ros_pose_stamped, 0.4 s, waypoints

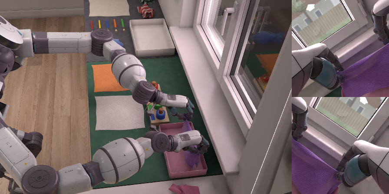R 996 -306 137, 46 10 -88, 86 19 47, 0, tips 22 48 152, 30 68 154, 6 68 153. L 973 -113 136, 46 0 -89, -89 0 -46, 0, tips 22 -51 151, 30 -70 154, 6 -66 153. Base. Camera 675 -1175 1287, 7 72 -69, 100 -6 4
right_pose: {position: {x: 0.9962, y: -0.3057, z: 0.1367}, orientation: {x: 0.608, y: 0.757, z: 0.188, w: 0.150}}
right_gripper: {position: 0.0000}
right_thumb: {thumb_x: 0.0222, thumb_y: 0.0477, thumb_z: 0.1521}
right_index: {index_x: 0.0302, index_y: 0.0678, index_z: 0.1538}
right_middle: {middle_x: 0.0056, middle_y: 0.0684, middle_z: 0.1534}
left_pose: {position: {x: 0.9734, y: -0.1129, z: 0.1359}, orientation: {x: -0.687, y: 0.686, z: -0.169, w: 0.168}}
left_gripper: {position: 0.0000}
left_thumb: {thumb_x: 0.0222, thumb_y: -0.0505, thumb_z: 0.1514}
left_index: {index_x: 0.0303, index_y: -0.0701, index_z: 0.1535}
left_middle: {middle_x: 0.0056, middle_y: -0.0661, middle_z: 0.1534}
base: {forward: 0.0000, left: 0.0000, turn_left: 0.000}

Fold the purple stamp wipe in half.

right_pose: {position: {x: 1.0000, y: -0.3053, z: 0.1375}, orientation: {x: 0.606, y: 0.755, z: 0.197, w: 0.156}}
right_thumb: {thumb_x: 0.0230, thumb_y: 0.0565, thumb_z: 0.1493}
right_index: {index_x: 0.0299, index_y: 0.0620, index_z: 0.1518}
right_middle: {middle_x: 0.0057, middle_y: 0.0664, middle_z: 0.1526}
left_pose: {position: {x: 0.9783, y: -0.1124, z: 0.1370}, orientation: {x: -0.685, y: 0.684, z: -0.178, w: 0.178}}
left_thumb: {thumb_x: 0.0228, thumb_y: -0.0566, thumb_z: 0.1495}
left_index: {index_x: 0.0300, index_y: -0.0650, index_z: 0.1517}
left_middle: {middle_x: 0.0058, middle_y: -0.0659, middle_z: 0.1523}
